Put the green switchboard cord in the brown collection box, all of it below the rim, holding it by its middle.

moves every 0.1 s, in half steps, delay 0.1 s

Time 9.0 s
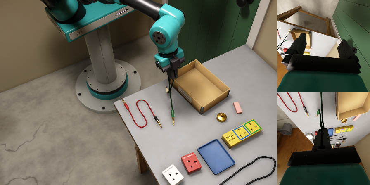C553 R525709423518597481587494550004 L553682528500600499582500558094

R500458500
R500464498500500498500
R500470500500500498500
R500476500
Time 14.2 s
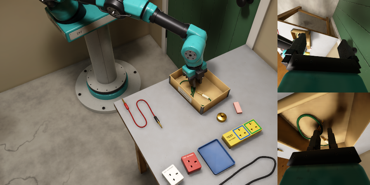C553 R554756449514598489587493549024 L553682528500600499582500558094

R496486502
R492468506500500500510
R486440509
R479422513500500500518
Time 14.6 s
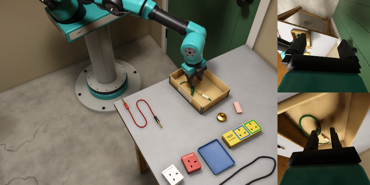C553 R553751450514598489587493549038 L553682528500600499582500558094

R469412521
R457414530500500500526
R449418536
R448430538502500500517
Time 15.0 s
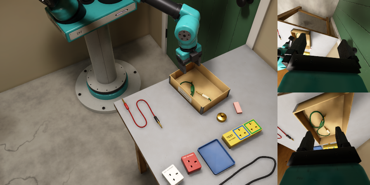C553 R545733456515598489587492549068 L553682528500600499582500558094

R459450530
R471466521
R486484509
hold
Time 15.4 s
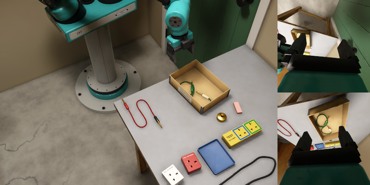C553 R537723461515598490587492549080 L553682528500600499582500558094

R500502500500500502500
hold
hold
R500500500
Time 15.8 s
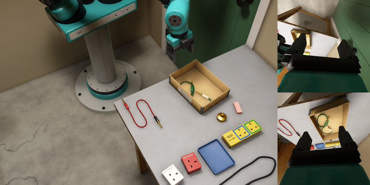C553 R537722461514598490587493549080 L553682528500600499582500558094

hold
hold
hold
hold
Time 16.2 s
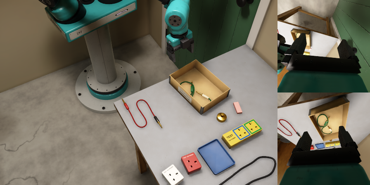C553 R537722461514598490587493549080 L553682528500600499582500558094

hold
hold
hold
hold
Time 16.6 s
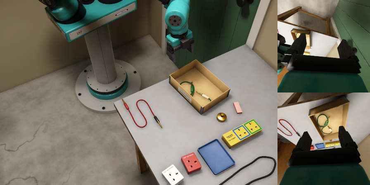C553 R537722461514598490587493549080 L553682528500600499582500558094

done
